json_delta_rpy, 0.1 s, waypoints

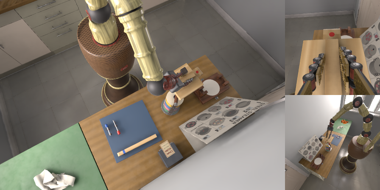R 592 161 401, 1 75 -66, 100 -7 -6, 30. Base. Camera 762 -248 1164, -29 21 -94, 60 80 -1

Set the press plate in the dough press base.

{"arm": {"position": {"x": 17.9, "y": 58.4, "z": -7.7}, "rotation": {"roll": 0.9, "pitch": -1.7, "yaw": 0.6}, "grip": 0.00}, "base": {"forward": 0.0, "left": 0.2, "turn_left": 0.1}}
